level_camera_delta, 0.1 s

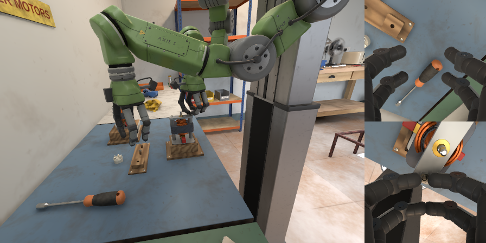R 31 211 597, 0 100 -1, -62 1 78, 6, tips 19 -11 130, 18 11 130, -18 6 128, -18 -6 128. L -145 193 405, 0 100 0, 63 0 -77, 45, tips 18 30 146, 18 -31 147, -18 -30 146, -18 30 147. Base. Camera 1174, -2 37 93, 100 6 0

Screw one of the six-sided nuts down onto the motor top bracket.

R503501491501560500494t500505497i500493497m500498499r500502499 L499500500500500500499t500499500i500501500m500501500r500500500 B500500500
